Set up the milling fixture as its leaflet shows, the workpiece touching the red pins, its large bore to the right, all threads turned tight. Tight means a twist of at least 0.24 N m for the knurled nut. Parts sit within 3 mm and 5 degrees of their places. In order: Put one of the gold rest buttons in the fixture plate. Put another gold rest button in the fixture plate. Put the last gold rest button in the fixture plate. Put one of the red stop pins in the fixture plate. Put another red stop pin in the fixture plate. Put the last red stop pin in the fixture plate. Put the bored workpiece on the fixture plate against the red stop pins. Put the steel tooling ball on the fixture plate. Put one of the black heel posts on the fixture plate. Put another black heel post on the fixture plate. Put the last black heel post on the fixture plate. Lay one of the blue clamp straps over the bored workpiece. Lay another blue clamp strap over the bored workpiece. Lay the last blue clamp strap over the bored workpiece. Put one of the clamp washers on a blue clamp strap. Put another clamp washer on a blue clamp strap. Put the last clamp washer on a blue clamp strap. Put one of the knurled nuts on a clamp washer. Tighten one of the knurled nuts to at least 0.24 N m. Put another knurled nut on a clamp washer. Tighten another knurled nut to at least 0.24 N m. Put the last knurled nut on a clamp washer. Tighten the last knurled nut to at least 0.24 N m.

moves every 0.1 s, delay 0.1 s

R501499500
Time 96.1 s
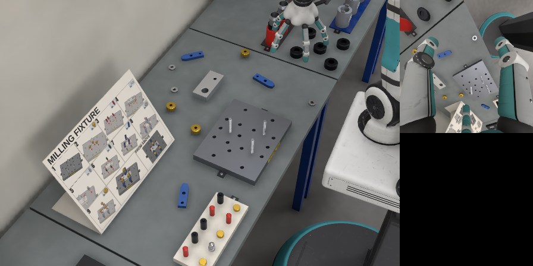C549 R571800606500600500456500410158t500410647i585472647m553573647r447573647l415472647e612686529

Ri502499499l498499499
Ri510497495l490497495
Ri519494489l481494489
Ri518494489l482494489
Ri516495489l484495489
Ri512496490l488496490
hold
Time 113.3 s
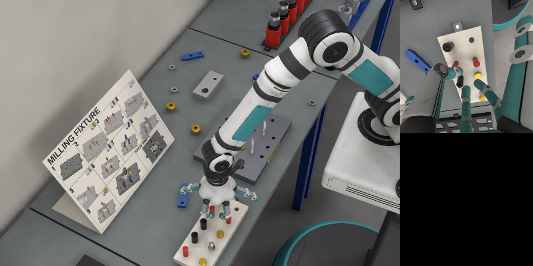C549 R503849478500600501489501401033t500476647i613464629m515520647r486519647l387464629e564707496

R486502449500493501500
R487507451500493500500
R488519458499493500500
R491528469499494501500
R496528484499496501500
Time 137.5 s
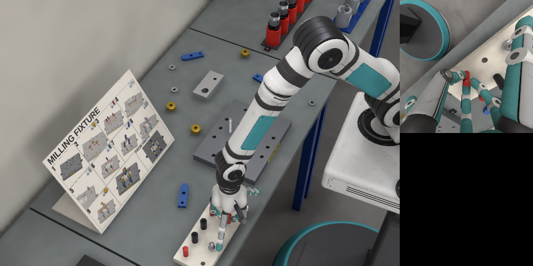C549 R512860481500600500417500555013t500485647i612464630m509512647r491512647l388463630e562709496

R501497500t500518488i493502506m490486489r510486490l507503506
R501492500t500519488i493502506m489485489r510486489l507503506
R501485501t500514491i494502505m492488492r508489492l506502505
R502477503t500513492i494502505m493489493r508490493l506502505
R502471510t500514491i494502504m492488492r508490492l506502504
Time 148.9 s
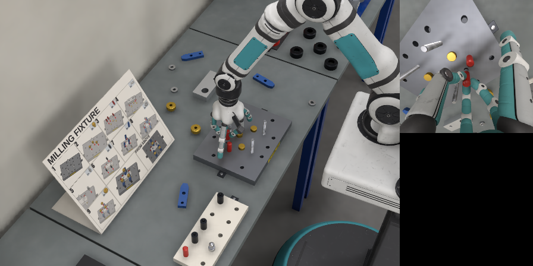C549 R514854556500600500417500556010t500487645i596469643m508511646r493510646l410471645e567706535

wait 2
R502500501500500501500
R502500501500500502500
R501501501
R501503501
R501504501
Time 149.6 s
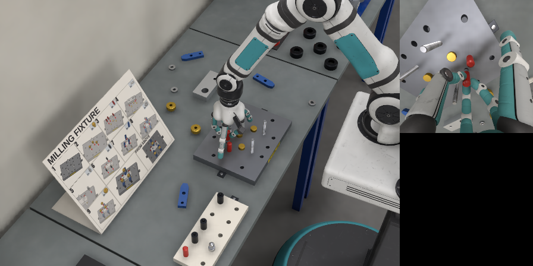C549 R515854556498600500417499556010t500487645i596469643m508511646r493510646l410471645e567706536

R501504501
R501503500
R501503500
R501504500
R502504501
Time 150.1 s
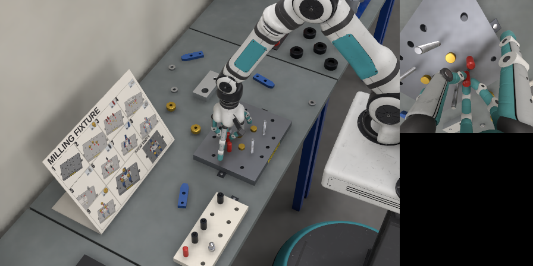C549 R514857557499600500417499556010t500487645i596469643m508511646r493510646l410471645e565708536

R502504500
R502503500
R501502500
hold
hold
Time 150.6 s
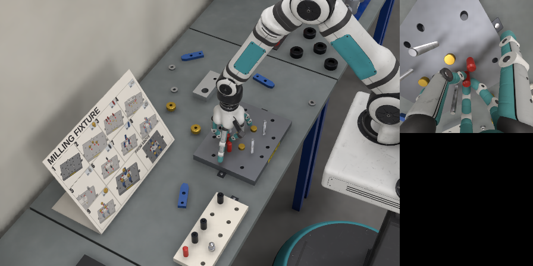C549 R514859557498600500417499556010t500487645i596469643m508511646r493510645l410471645e564709537

R501499500m489484488r511486489l501500500
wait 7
Rt500513492m492489492r508490493
Rt500504498m498497498r502497498
Rt500499500m500501500r500501500
hold
Rt500499500m501500500r500500499
Rm501500499r500500499
Rt500497499m502502499r498502499
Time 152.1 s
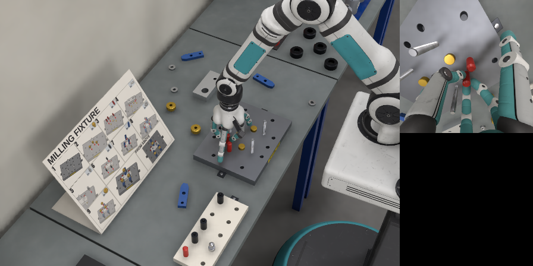C549 R514859557498600500417499556014t500485646i596469643m509512647r492512646l411471645e564709537

Rt500494499i506498496m504505499r496505500l491497495
Rt500494500i510497493m504505500r496505501l484495491
Rt500497501i513496490m502503501l484495491
R501498501i512496491l485495490
R501495501500500499500i508497493l490497492
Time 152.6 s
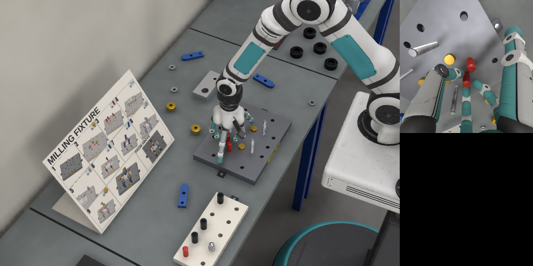C549 R514859556498600500417499556025t500479646i604466637m512517646r488516646l398467638e564709537

R501489500t500500501i506498495m500501500
R500477496
R498469488500499500500t500499500l498499497
R493475473
R488486459500499499500
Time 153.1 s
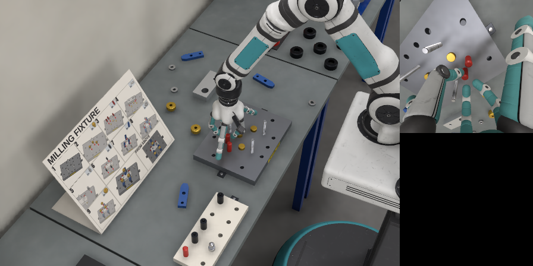C549 R514850554499600500417499555026t500479647i612463630m512518646r488517646l389464631e569704533

R485495452500498499500l496499496
R485498451l496499496
R486499451499499501500
R486499452499499501500
R486499452500498500500
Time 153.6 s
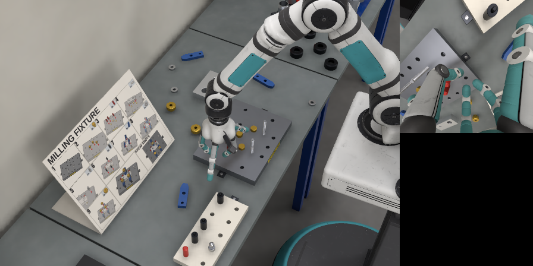C549 R506847529500600500415500553027t500478646i613463629m513518646r488517646l390464632e567703521

R486499451
R486499451499499500500
R486499452499499501500
R486499452499498501500
R486499452
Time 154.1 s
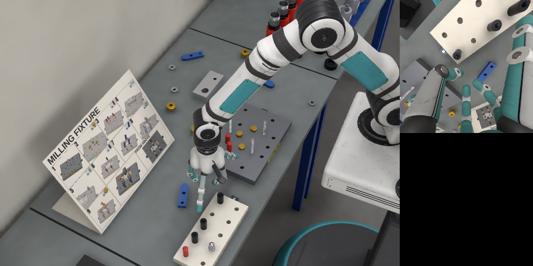C549 R497847503500600501414500551027t500478646i613463629m513518646r488517646l390464632e563706508

R486499452499498500500
R486499451
R486499451499498500500
R486499452
R486500452
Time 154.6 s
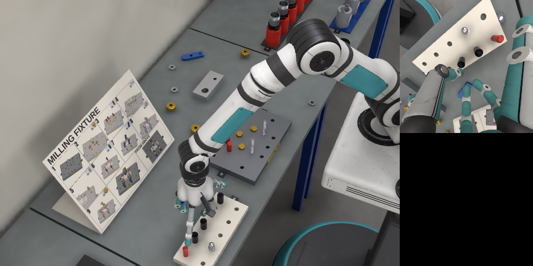C549 R488847476500600500413500548027t500478646i613463629m513518646r488517646l390464632e558713496

R487503454500499501500
R490515463500498501500
R493525474
R497526488499499500500
R500519497
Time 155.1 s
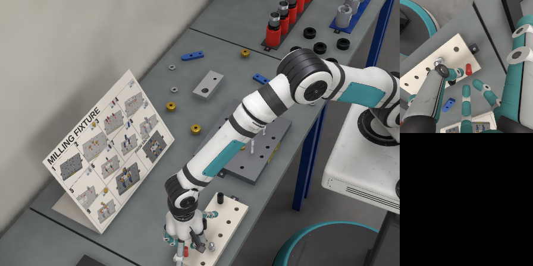C549 R481853454500600501412500547027t500478646i613463629m513518646r488517646l390464632e553724484

R502511501
R502505501
R502502501
R501500501
hold
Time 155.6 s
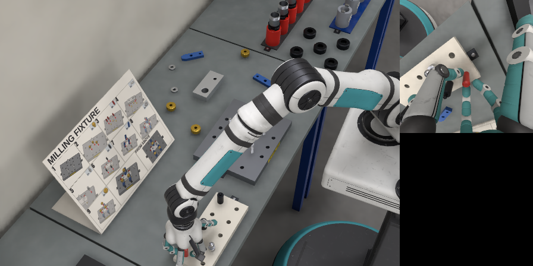C549 R481860453500600500411500546027t500478646i613463629m513518646r488517646l391464632e550728483

hold
R501499502
Rt500501500m499499500r500499500l497499497
R501498502t500505500m497496500r502496500
R501498501t500508500m495493500r505494500
Rt500504499m499498499r501499499
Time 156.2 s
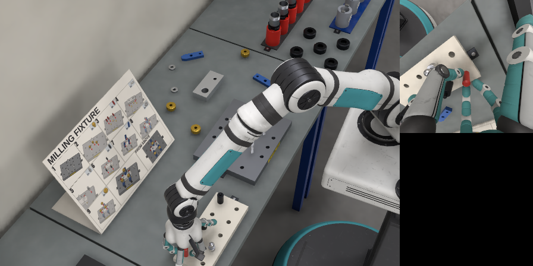C549 R481860454500600500411500546025t500479646i613463629m512517647r488516646l391464632e550728484

Rt500509495i498501502m495492496r505493496l498500499
Rt500502500i499500500m499498500r501499500l497499497
Rt500499501m500499501r501498501
Rt500503498i499500500m498497498r501498499l499499499
Rt500513491i497501503m493490492r506491493l504501504
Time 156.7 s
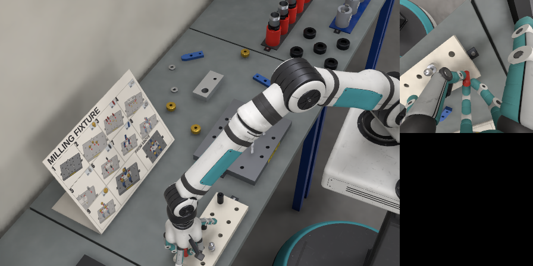C549 R481860454500600500411500546014t500485646i611464630m509512647r491512646l389464631e550728484

Rt500521485i496501504m489485487r511486488l506502505
Ri494502505r510487489l506502505
R501494501i494502505m490485489r510487490l506502505
R501487501t500519488i494502505l506502505
R502478502i494502504l506502505
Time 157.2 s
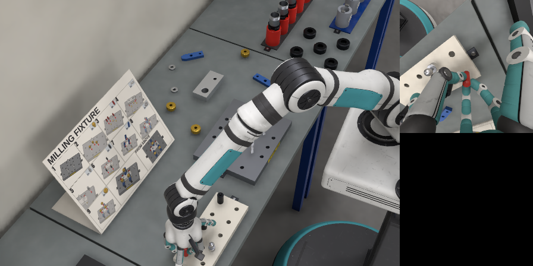C549 R481859454500600500411500546010t500487644i606465635m508511645r492510644l394465635e551728484

R504470504i494502504
R509465515i494502504
R515464527i494502504
R520472537500499500500i493502504
R522482543i493502504
